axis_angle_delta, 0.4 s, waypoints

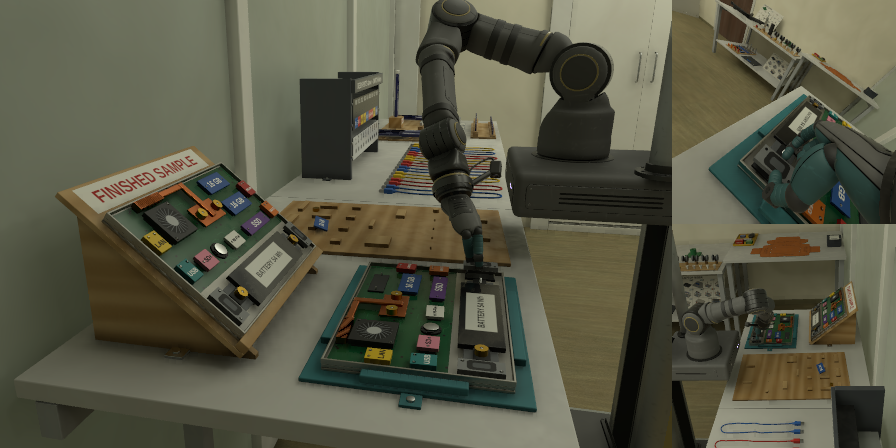R 231 313 796, -24 -3 -97, -11 99 -1, 11, tips 16 22 92, 15 54 92, 5 38 53. Base. Camera 254 1166 1124, 22 -93 -30, -97 -23 -1

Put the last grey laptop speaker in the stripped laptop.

position: -0.1 0.1 -0.5; rotation: -0.35 0.28 -0.89 1.7; gripper: 0.0; thumb: 0.0 1.3 -0.6; index: 0.3 -1.3 -0.7; middle: 0.0 -0.1 0.1
base: 0.0 0.0 0.0
